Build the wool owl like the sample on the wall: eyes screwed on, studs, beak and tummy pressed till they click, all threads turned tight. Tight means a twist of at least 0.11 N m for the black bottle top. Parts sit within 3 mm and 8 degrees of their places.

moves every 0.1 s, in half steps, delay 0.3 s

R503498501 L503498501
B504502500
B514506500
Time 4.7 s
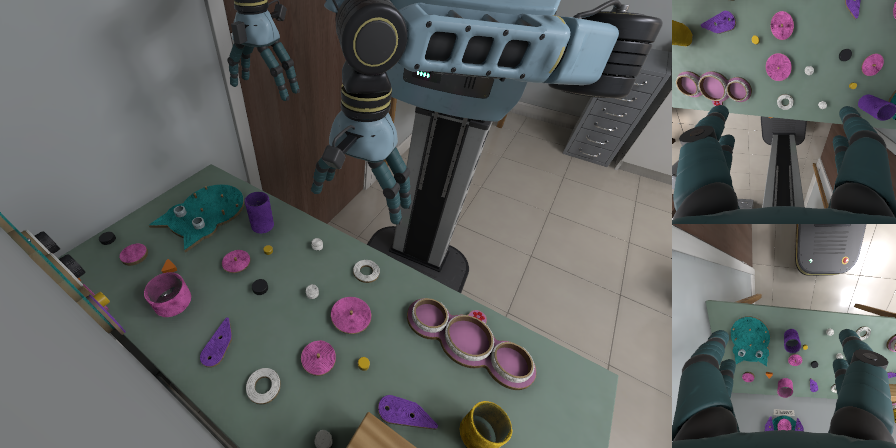C546 R464579422500600500587500451112t519434631i519566631m481566631r481434631e473515498 L511587344500600500413500549112t519566631i519434631m481434631r481566631e585543360

B528512500
B539516500
B543518501
B540517501
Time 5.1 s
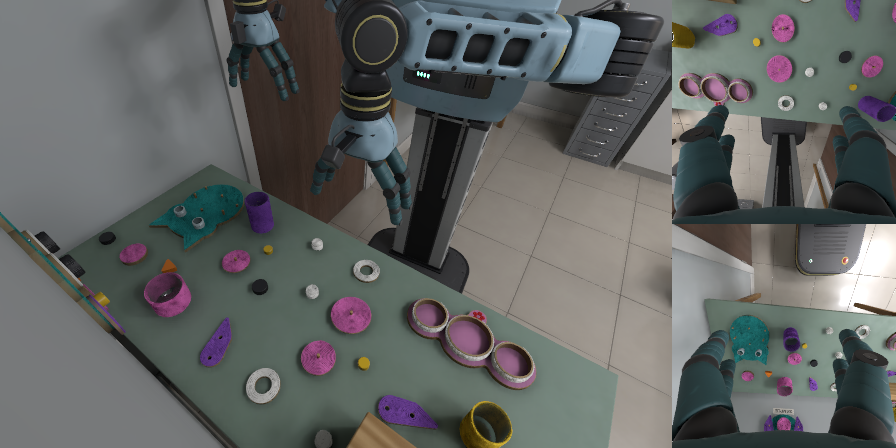C546 R463579418500600499587500451112t519434631i519566631m481566631r481434631e472515492 L510586340500600499413501549112t519566631i519434631m481434631r481566631e584543354

L503498505 B531514500
B518508500
hold
hold
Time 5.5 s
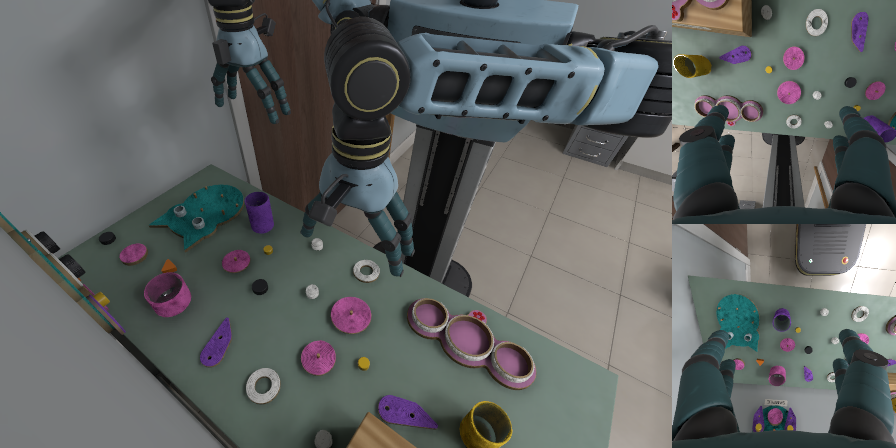C546 R461580398500600501587500451112t519434631i519566631m481566631r481434631e470515477 L508588320500600501413500549112t519566631i519434631m481434631r481566631e583543340

hold
hold
hold
hold
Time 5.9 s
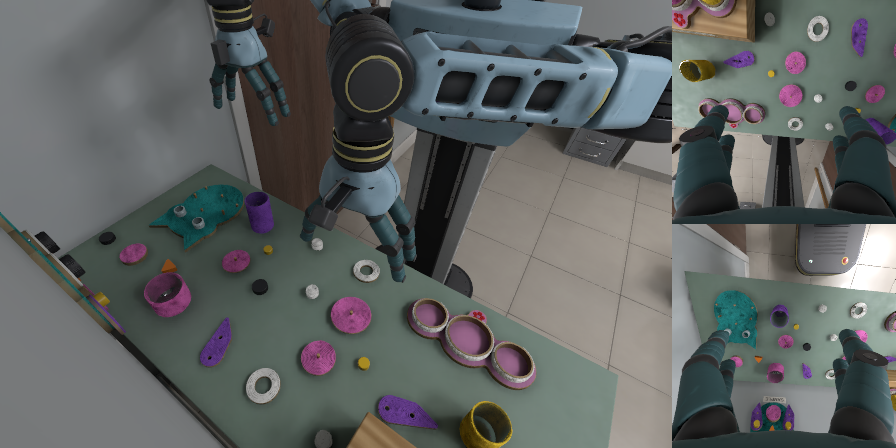C546 R461579398500600500587500451112t519434631i519566631m481566631r481434631e470515474 L508586320500600500413500549112t519566631i519434631m481434631r481566631e583543335

hold
hold
hold
hold
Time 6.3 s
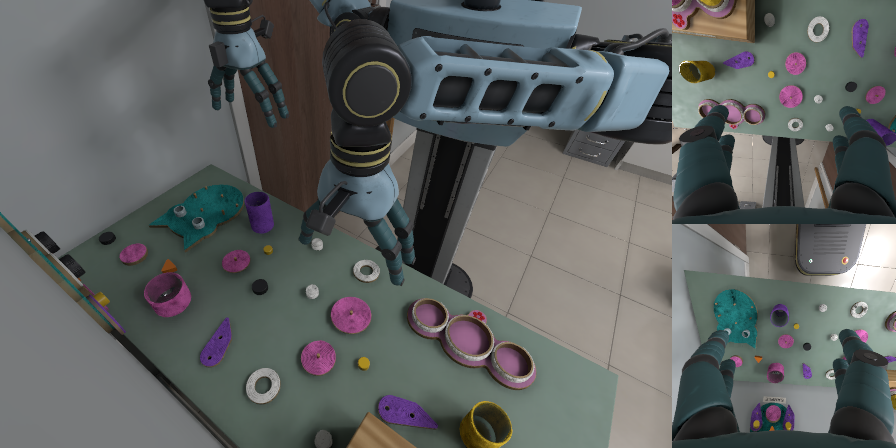C546 R461579397500600500587500451112t519434631i519566631m481566631r481434631e470515473 L508587319500600500413500549112t519566631i519434631m481434631r481566631e582543335

hold
hold
hold
R493496504497502499500
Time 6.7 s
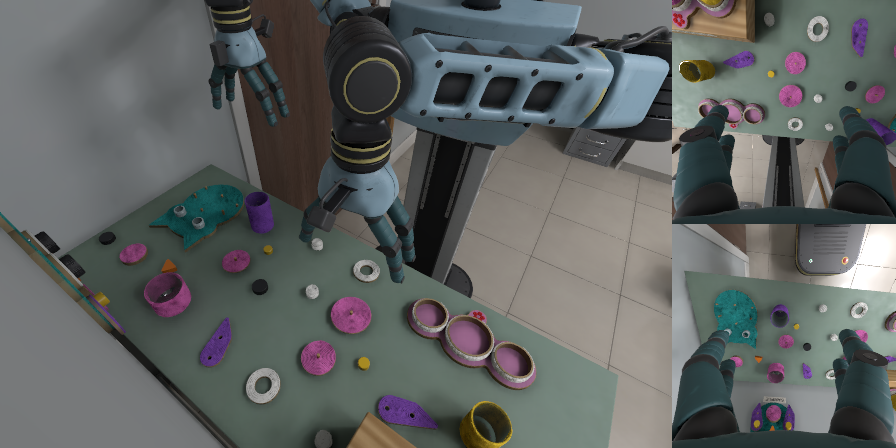C546 R461579397500600500587500451112t519434631i519566631m481566631r481434631e470515473 L508587319500600500413500549112t519566631i519434631m481434631r481566631e582543335

R469490505491508500500
R433486511483516498500e481538533
R393488521474524498500e470564550
R360500536468530495500e460592560
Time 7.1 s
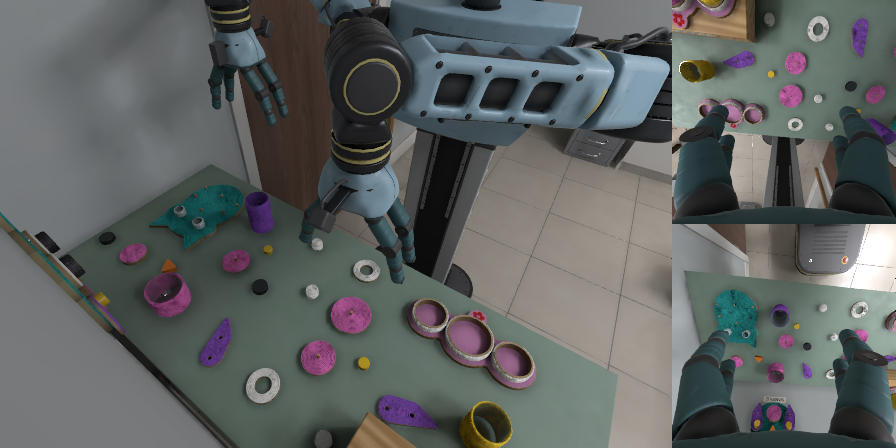C546 R460579397501600499587499451112t519434631i519566631m481566631r481434631e470515473 L508587319500600500413500549112t519566631i519434631m481434631r481566631e582543335

R338526548468534492500e451618558
R332566551471534488500e445640541
R344610538481530485500e439654512
R369650513492520484500e436658478
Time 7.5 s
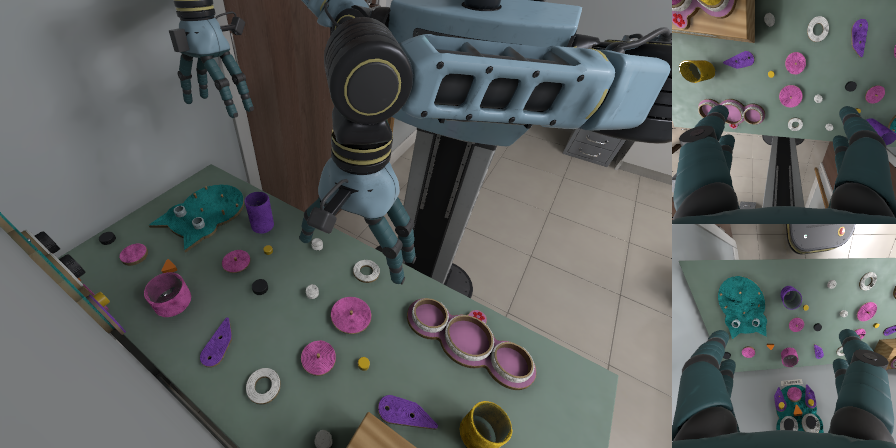C546 R442578400502599484579488440112t519434631i519566631m481566631r481434631e466524481 L508587319500600500413500549112t519566631i519434631m481434631r481566631e582543335

R401672480504508486500e434650440
R433676447514496492500e440634405 Le496504502
R460660424523486501500e450608384
R476628408529478512500e460572370
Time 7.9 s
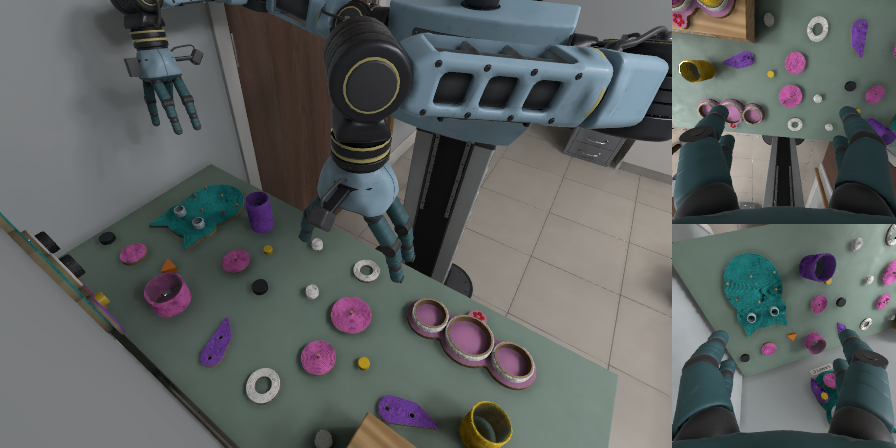C546 R414599405510595472567473431112t519434631i519566631m481566631r481434631e453555482 L508587319500600500413500549112t519566631i519434631m481434631r481566631e583544335

R485592408533474519500e472544367
R488556418530474522500e483516382
R489528438526478523500e489502404
R491510457518484520500
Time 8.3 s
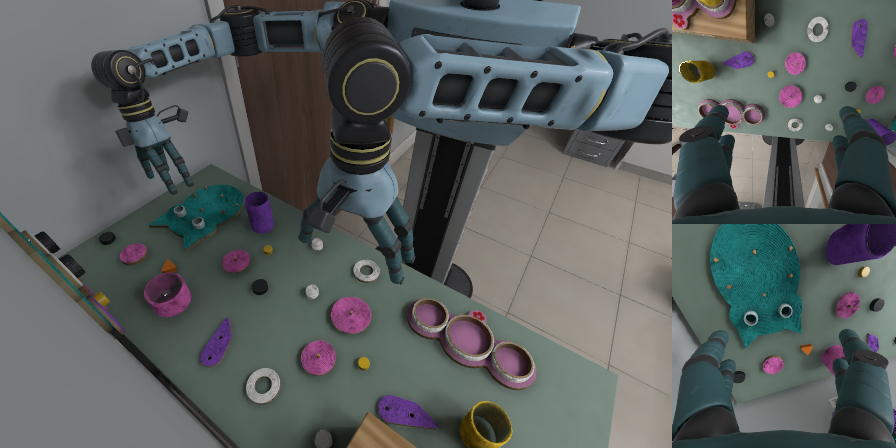C546 R408624392511599487574483434112t519434631i519566631m481566631r481434631e446570463 L508587319500600500413500549112t519566631i519434631m481434631r481566631e583544335

R495500478
hold
R501498497
hold
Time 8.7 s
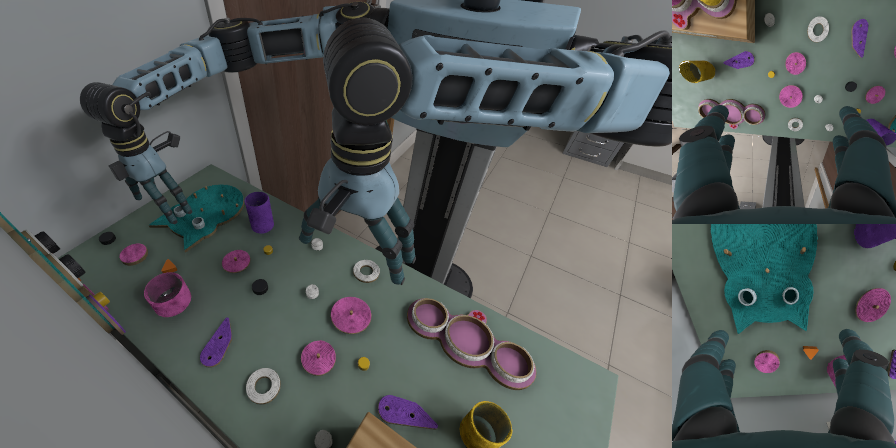C546 R406627384501600500581499442112t519434631i519566631m481566631r481434631e445570450 L508587319500600500413500549112t519566631i519434631m481434631r481566631e583544335

hold
hold
hold
hold
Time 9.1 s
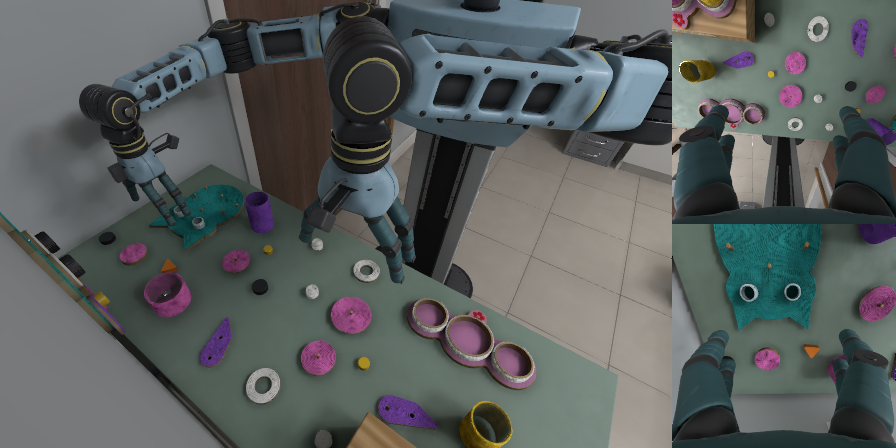C546 R405627383500600500581500442112t519434631i519566631m481566631r481434631e445570449 L508587319500600500413500549112t519566631i519434631m481434631r481566631e583544335

R506496503
hold
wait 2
R504498503t500501500i500499500m500499500r500501500
R506504511t500511500i500489500m500489500r500511500
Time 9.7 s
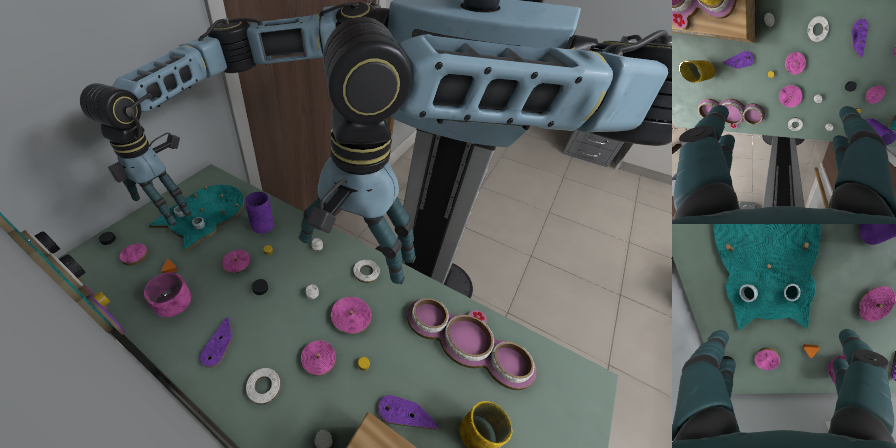C546 R406627383500600500581500442112t519434631i519566631m481566631r481434631e445570450 L508587319500600500413500549112t519566631i519434631m481434631r481566631e583544335

R510512524t500504501i500495502m500495502r500505502
R515524544t500503500i500497500m500497500r500503500
R520536562t500503499i500497499m500497499r500503499
R521544570t500503499i500498499m500498499r500502499
R521548568t500504499i500497499m500497499r500503499
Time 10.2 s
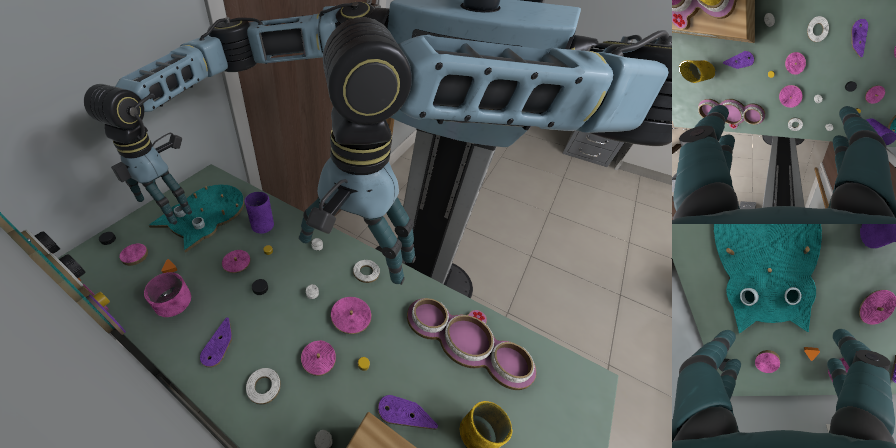C546 R407629386500600500581500442104t519440632i519560632m481560632r481440632e445570454 L508587319500600500413500549112t519566631i519434631m481434631r481566631e583544335

R515544549t500501500i500499500m500499500r500501500
R511536528t500505501i500493501m500493501r500507501
R506522511t500501500i500498500m500498500r500502500
Rt500504501i500496501m500496501r500504501
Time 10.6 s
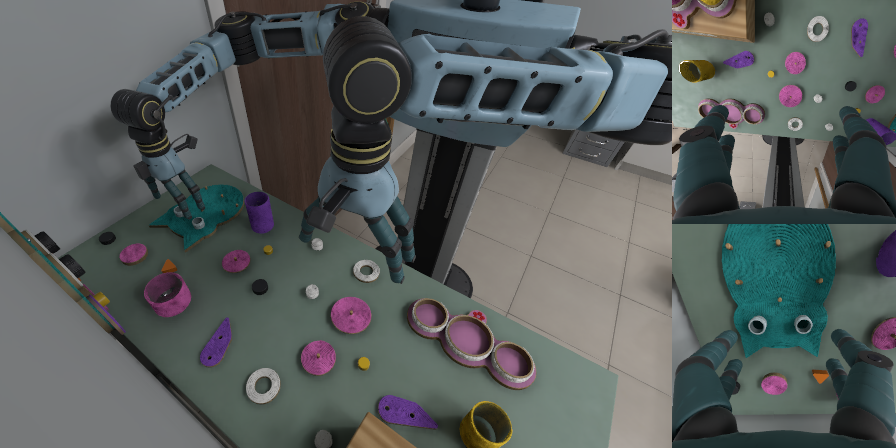C546 R410637397500600500581500442097t519444631i519557631m481557631r481443631e446570464 L508587319500600500413500549112t519566631i519434631m481434631r481566631e583544335

Rt500499499i500501499m500501499r500499499
hold
hold
Rt500499500
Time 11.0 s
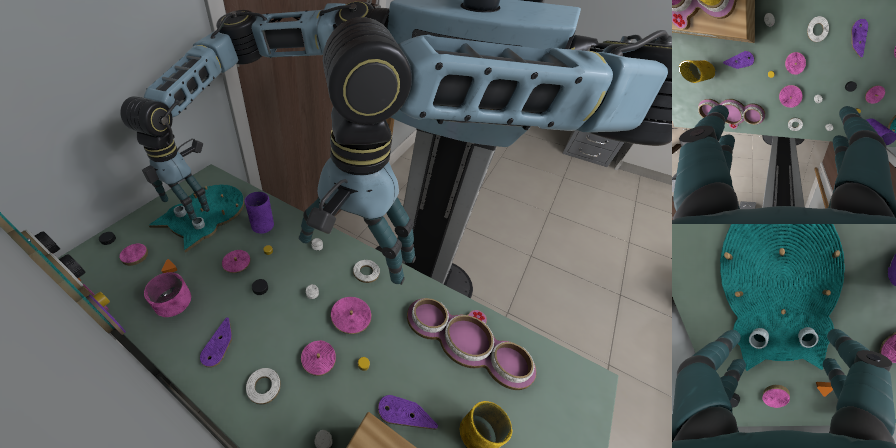C546 R410640398500600500581500442090t519447632i519553632m481553632r481447632e446570465 L508587319500600500413500549112t519566631i519434631m481434631r481566631e583544335

R502504499
R504514498501498502500
R503528496
R504536498
R504538498
R503536501
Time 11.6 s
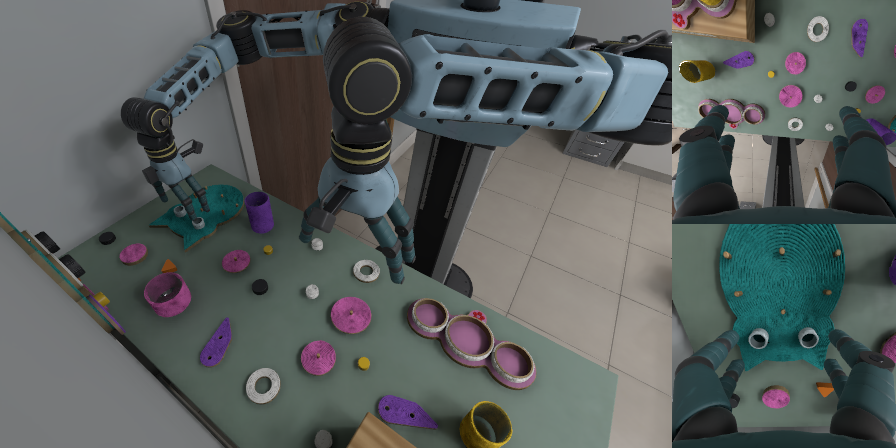C546 R410641398500600500581500442093t519445631i519555631m481555631r481445631e446570464 L508587319500600500413500549112t519566631i519434631m481434631r481566631e583544335

R503530501
R503522501
R503512501
hold
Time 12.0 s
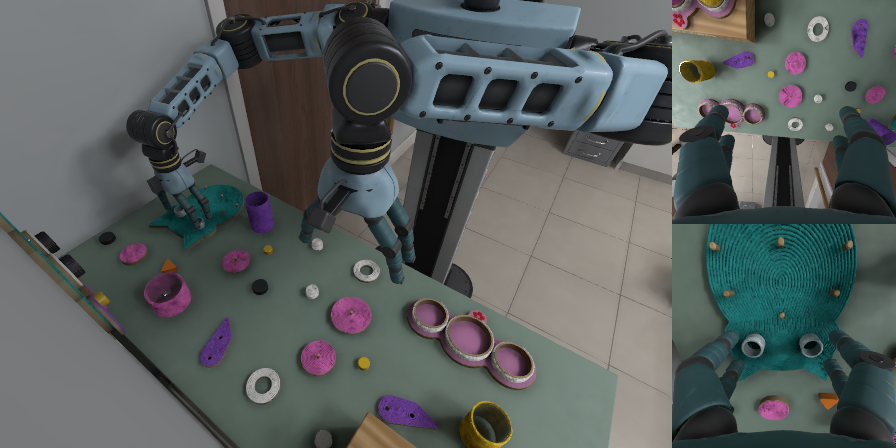C546 R410647398500600500582500443093t519445631i519555631m481555631r481445631e446572463 L508587319500600500413500549112t519566631i519434631m481434631r481566631e583544335

R503500501
hold
Rt500506500i500495500m500495500r500505500
hold
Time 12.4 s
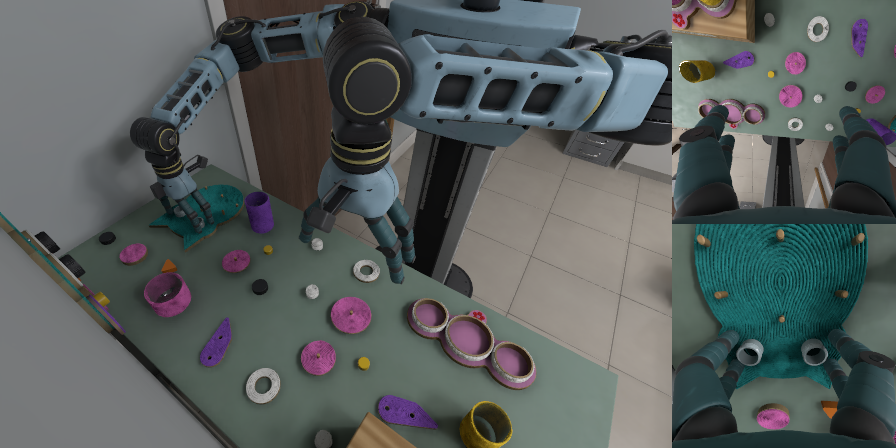C546 R410651398500600500582500443093t519445631i519555631m481555631r481445631e446573462 L508587319500600500413500549112t519566631i519434631m481434631r481566631e583544335

Ri500495500m500495500r500505500
Rt500506500i500495500m500495500r500506500
Ri500494500m500494500r500506500
Rt500501500i500498500m500498500r500502500
Rt500503501i500494501m500494501r500506501
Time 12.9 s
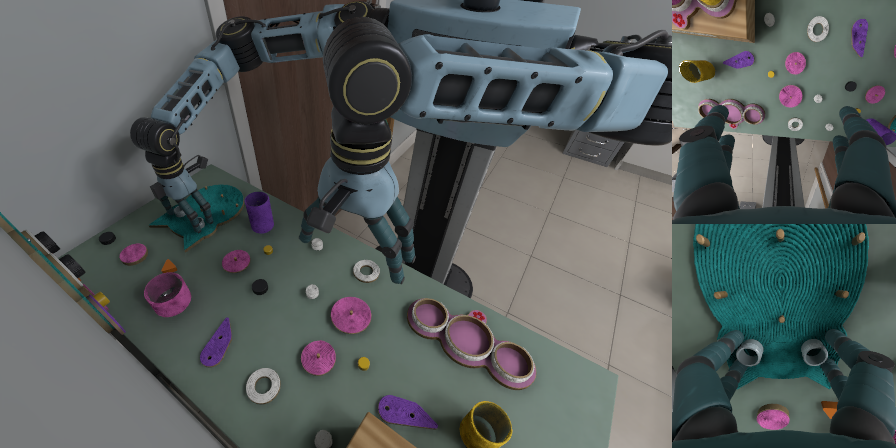C546 R410651398500600500582500443084t519450631i519551631m481551631r481449631e446573462 L508587319500600500413500549112t519566631i519434631m481434631r481566631e583544335

Rt500503501i500494501m500494501r500507501
R502498504500504500500t500506500i500491500m500491500r500509500
R502498508500510500500t500505500r500508500
R500498513500520500500i500494500m500494500
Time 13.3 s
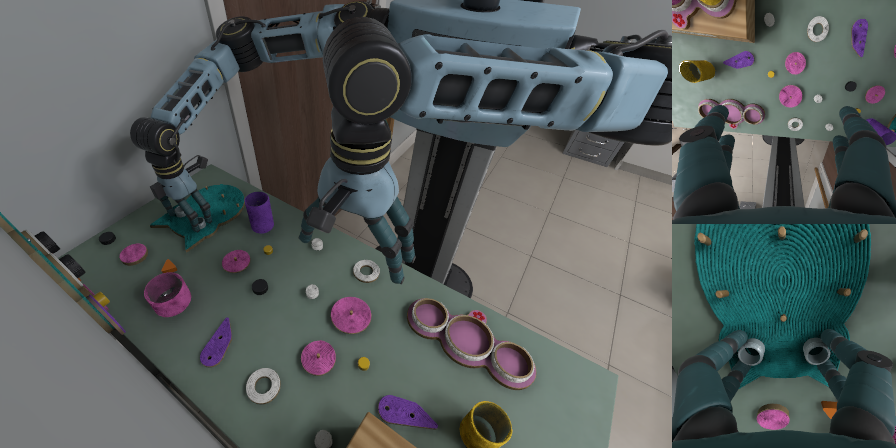C546 R410651398500600500582500443076t519454631i519546631m481547631r481453631e446573462 L508587319500600500413500549112t519566631i519434631m481434631r481566631e583544335

R500498521500530500500t500502500i500497500m500497500r500504500
R498498526500538500500t500500499i500498500m500499500r500502500
R497498529500542500500t500499500i500499500r500501500
R499498528500542500500i500501500m500501500
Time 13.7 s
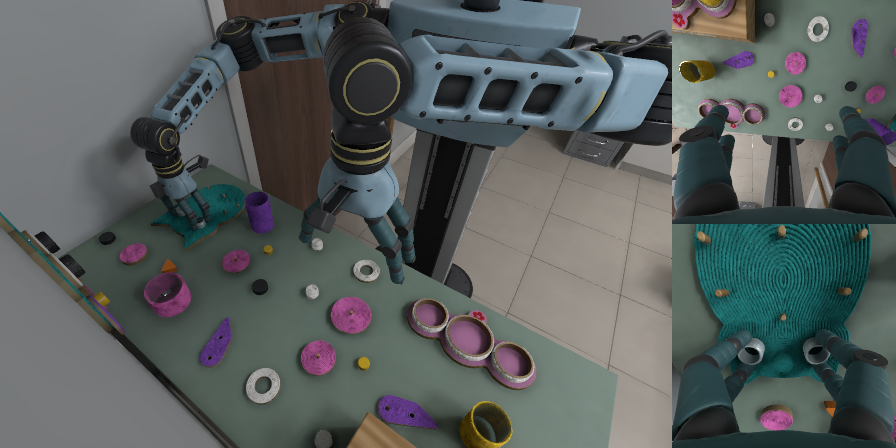C546 R410651399500600500578500437066t519459631i519541631m481540631r481459631e446573463 L508587319500600500413500549112t519566631i519434631m481434631r481566631e583544335

R499498528500542500500t500499500r500499500
R500498525500538500500m500501500
R500498521500532500500t500499500i500501500m500501500
R500498516500524500500
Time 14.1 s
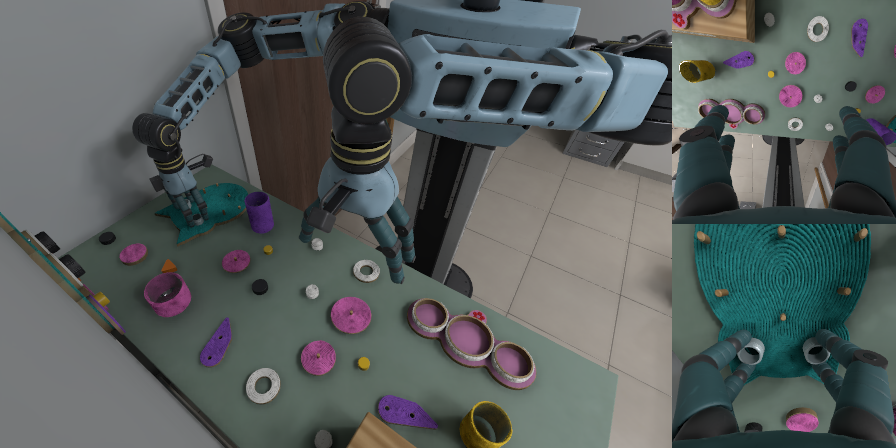C546 R409651404500600500561500421067t519458631i519542631m481541631r481458631e447571467 L508587319500600500413500549112t519566631i519434631m481434631r481566631e583544335

hold
Rm500501500
Rr500499500
Ri500501500
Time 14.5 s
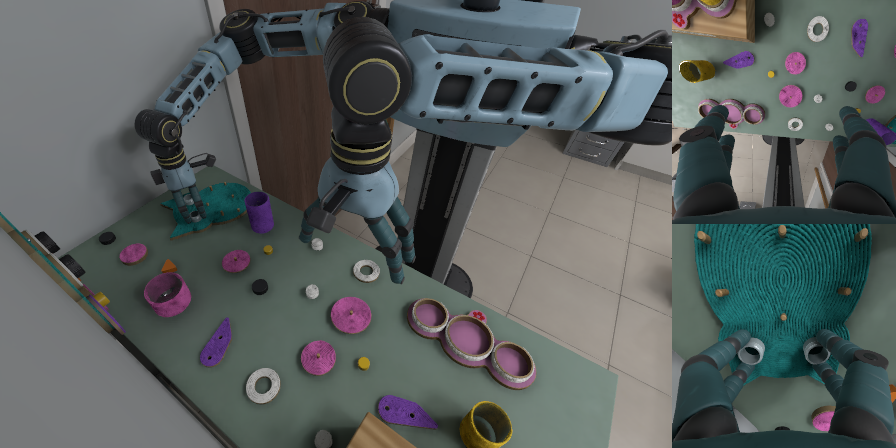C546 R409651407500600500546500411069t519457631i519542631m481542631r481458631e448571469 L508587319500600500413500549112t519566631i519434631m481434631r481566631e583544335

hold
Rt500499500
Rm500501500
hold
R503496501t500497500i500503500m500504500r500497500
Rt500494500i500507500m500508500r500493500
Rt500491500i500510500m500510500r500490500
R503494501i500509500m500509500
R503484501i500508499m500508499
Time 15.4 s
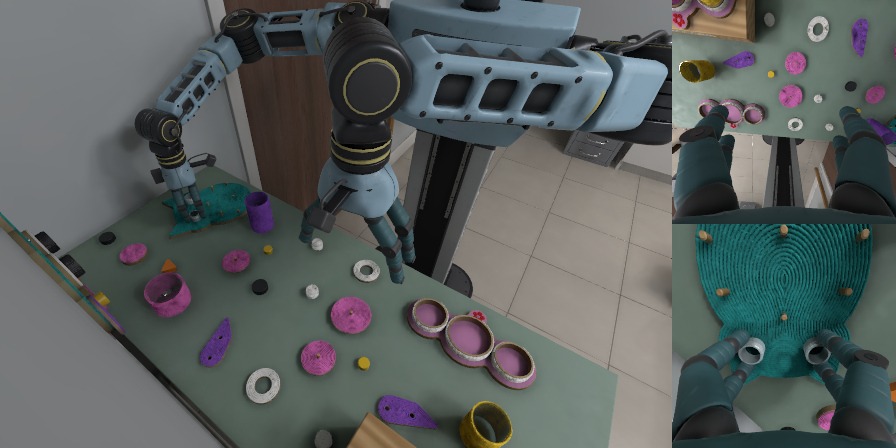C546 R409651407500600500545500411071t519456631i519543631m481542631r481457631e448571469 L508587319500600500413500549112t519566631i519434631m481434631r481566631e582544335

R505472497500498500500i500504500m500504500
R521458475500492500500i500501500m500501500
R540452447500482500500t499505500i500494500m500494500r500505500
R565460413500470500500t499511500i500489500m500488500r500511500
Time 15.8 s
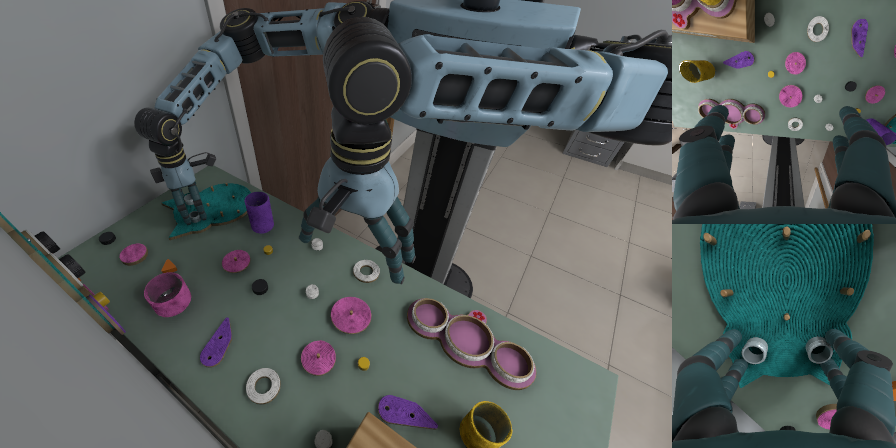C546 R409649407500600500545500411090t519447631i519553631m481553631r481448631e448570469 L508587319500600500413500549112t519566631i519434631m481434631r481566631e583544335

R588476392500460500500t500511500i500489500r500511500e488512439
R604488381500454500500t500511500i500489500m500489500r500511500
R616492382500452500500t500500499i500499500m500499500r500500499
R624494389500452500500t500504500i500494500m500493500r500506500
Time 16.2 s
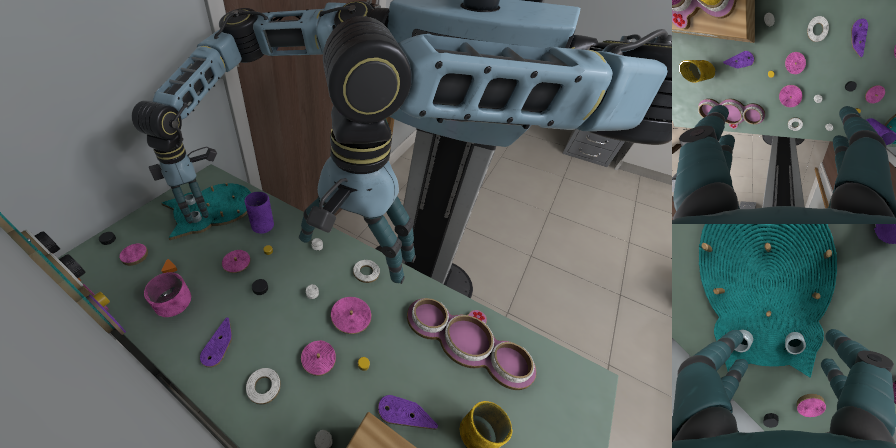C546 R414643400500600500552500415082t518452631i519550631m481549631r481451631e447570467 L508587319500600500413500549112t519566631i519434631m481434631r481566631e582544335

R632494398500452500500t500504500m500496500
R639494408497452499500r500505500
R644494417497452499500i500496500m500496500r500503500
R649496427499452498500t500503499i500495499m500494499r500505499e512516416
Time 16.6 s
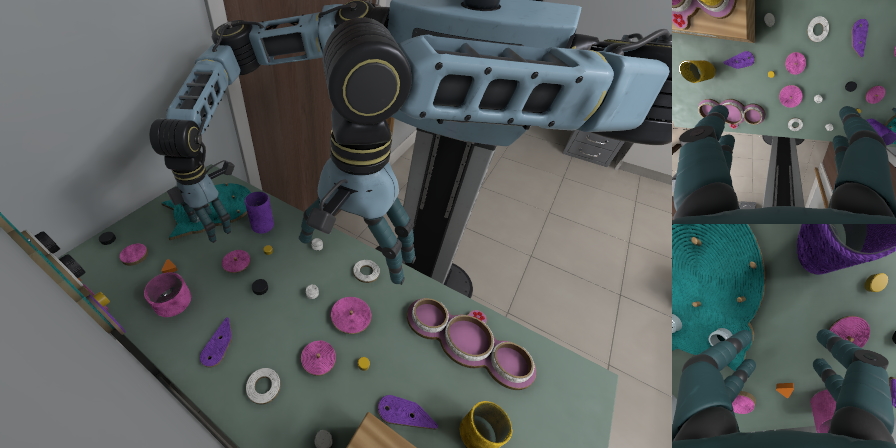C546 R434642378500600501575501434065t518460631i519541631m481540631r481460631e445574451 L508587319500600500413500549112t519566631i519434631m481434631r481566631e583544335

R655496438500452500500t500501500i500498500m500498500r500501500
R660496451500452500500
R664494463499452498500r500499500
R664496476499452498500
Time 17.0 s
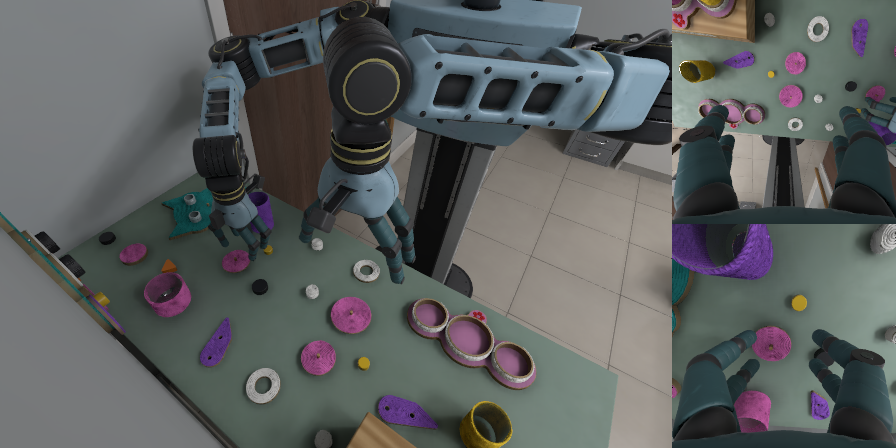C546 R458641364500600500591501458055t518465631i519536631m481535631r481465631e447577437 L508587319500600500413500549112t519566631i519434631m481434631r481566631e582544335

R665496487499452498500
R665496496499452498500
R663496504499454498500
R646498511499458498500e546510428
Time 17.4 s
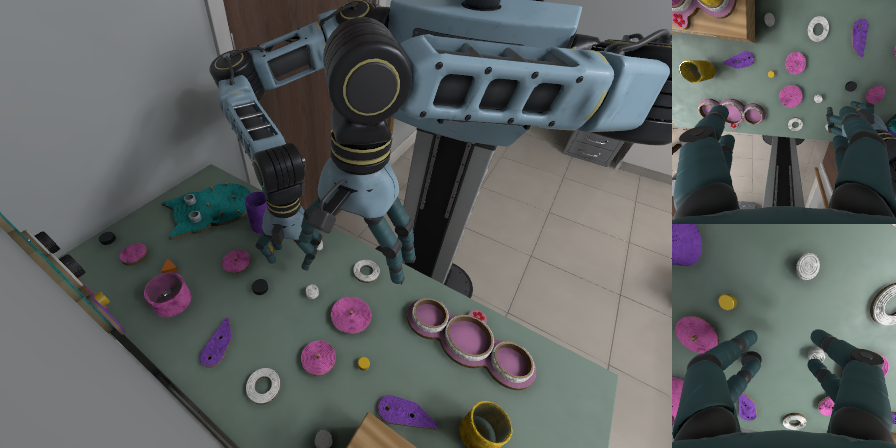C546 R485640357499600500599501484055t518465631i519536631m481536631r481464631e452581424 L508587319500600500413500549112t519566631i519434631m481434631r481566631e582544335

R621502515500466500500
R582512513502476499500
R545520508
R518518504
